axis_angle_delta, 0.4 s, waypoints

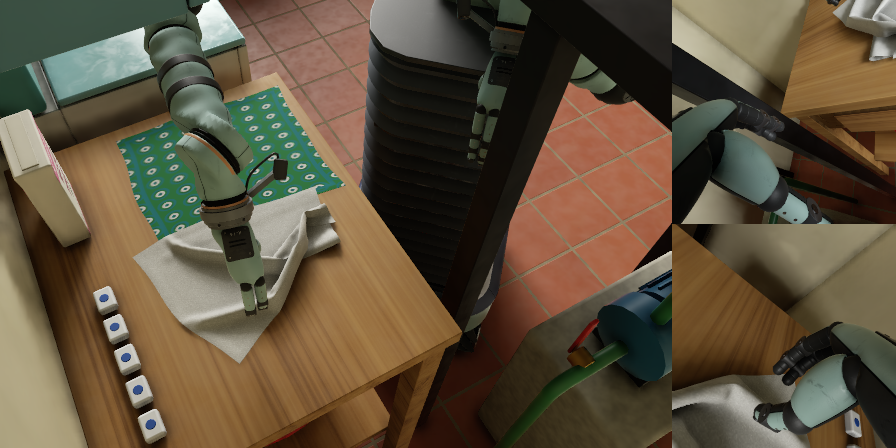R 561 -192 55, -1 0 -100, 87 50 -1, 30, tips 13 18 104, 18 61 105, 3 60 105. L 276 51 144, 0 0 -100, -100 0 0, 81, tips 13 10 103, 18 -89 104, 3 -89 105. Camera 904 21 783, -54 -16 -83, -28 96 0

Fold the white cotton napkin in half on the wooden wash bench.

right position: 5.1 -1.1 -1.9; rotation: -0.17 -0.38 -0.91 2.0; gripper: 3.1; thumb: 0.0 0.0 0.0; index: 0.0 0.0 0.0; middle: 0.0 0.0 0.0
left position: 0.0 0.0 0.0; rotation: -0.99 -0.14 0.02 0.1
